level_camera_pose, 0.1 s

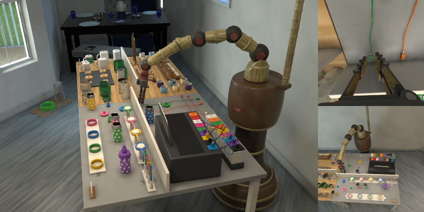R -154 1051 2099, -17 98 -3, 20 1 -98, 28. Base. Camera 1102, -1 47 89, 100 1 0
R461763775483598497520501402028 B500500500

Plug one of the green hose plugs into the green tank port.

R461763775483599497520500402028
